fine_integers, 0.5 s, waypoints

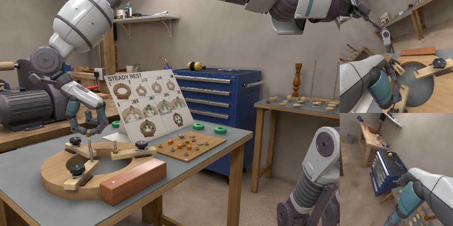R 599 53 573, 0 0 -100, 100 0 0, 119, tips 21 -14 152, 30 130 154, 6 130 155. L -84 874 108, 1 1 -100, -1 100 1, 2, tips 24 -40 134, 27 -70 136, 9 -56 81. Base. Camera -887 663 373, 97 -5 -24, -5 -100 0
59887,5347,57302,22191,22202,24,11900,2127,-1358,15191,2995,12958,15361,573,13028,15451,-8412,87377,10803,-98,31350,118,186,2439,-4038,13369,2720,-6975,13621,871,-5553,8093,0,0,0

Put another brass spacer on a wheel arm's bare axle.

59891,5336,57299,22191,22203,24,11900,2124,-1353,15192,2996,12954,15362,572,13023,15453,-8498,87289,10055,-100,31349,115,0,2513,-4541,13168,2805,-6505,13396,873,-5555,8084,1,3,1
